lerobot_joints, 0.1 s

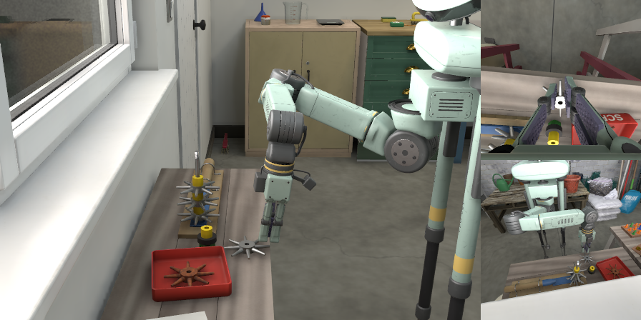R joints 26 107 -80 122 -78 89 -93, 568 248 44, 12 2 -99, -18 98 0, 13. Torso joints 514. Base. Camera 521 1411 644, 9 -93 -35, -100 -9 0
{"j1.pos": 25.9, "j2.pos": 106.7, "j3.pos": -80.3, "j4.pos": 121.7, "j5.pos": -77.8, "j6.pos": 88.7, "j7.pos": -93.0, "grip.pos": 11, "t1.pos": 513.8, "forward.pos": 0.0, "left.pos": 0.0, "turn_left.pos": 0.0}

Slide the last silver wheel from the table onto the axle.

{"j1.pos": 25.9, "j2.pos": 106.5, "j3.pos": -80.6, "j4.pos": 121.8, "j5.pos": -78.0, "j6.pos": 88.6, "j7.pos": -93.0, "grip.pos": 11, "t1.pos": 513.8, "forward.pos": 0.0, "left.pos": 0.0, "turn_left.pos": 0.0}
